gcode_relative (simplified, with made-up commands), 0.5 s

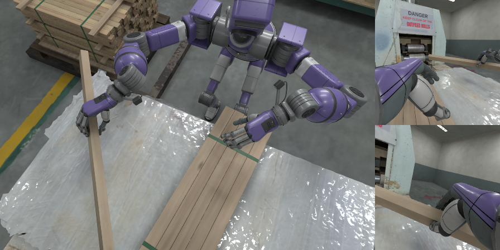R 783 -307 187, 58 -3 -81, 60 -65 46, 22, tips 16 29 124, 20 66 125, 4 66 125, -12 65 121. L 600 108 216, 13 -68 -72, -93 17 -33, 69, tips 15 -5 125, 21 -89 126, 4 -89 125, -12 -89 122. Camera 976 118 948, -41 -18 -90, -41 91 1

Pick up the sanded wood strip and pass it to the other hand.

T1 G91 G1 X-38.1 Y70.1 Z-7.5 A-3.5 B-2.6 C12.7 S7.4
T2 G91 G1 X6.4 Y-9.3 Z25.6 A4.6 B12.6 C6.0 S68.5
